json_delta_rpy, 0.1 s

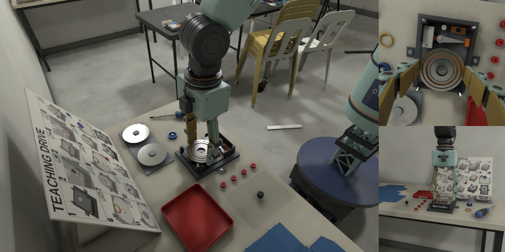R 904 -181 835, 0 0 -100, 0 100 0, 93. Base. Camera 1180 197 1360, -39 -62 -68, -84 55 -3

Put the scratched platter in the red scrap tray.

{"arm": {"position": {"x": 5.8, "y": 7.6, "z": 8.4}, "rotation": {"roll": 0.1, "pitch": 0.2, "yaw": 0.3}, "grip": 0.47}}
